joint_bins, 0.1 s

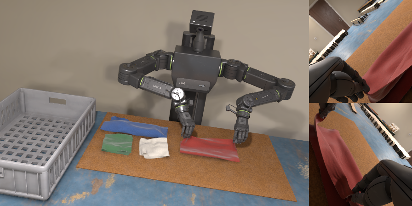R joints 87 33 -96 108 52 -54 54, 530 -4 55, 7 5 -100, 82 57 9, 0, tips 12 32 105, 17 42 105, 2 38 105, -10 39 103, -23 40 91. L joints 79 67 -90 124 40 -57 64, 519 225 58, 17 -2 -99, -98 14 -17, 0, tips 11 -46 102, 19 -39 104, 2 -38 105, -10 -38 102, -23 -40 92. Torso joints 620. Base. Camera 1856 -92 807, -91 -6 -41, -11 99 10

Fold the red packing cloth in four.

129 127 129 125 131 129 125 1 128 128 128 128 128 128 128 128 128 128 128 128 128 128 128 129 127 129 125 131 128 126 0 128 128 128 128 128 128 128 128 128 128 128 128 128 128 128 128 128 128 128
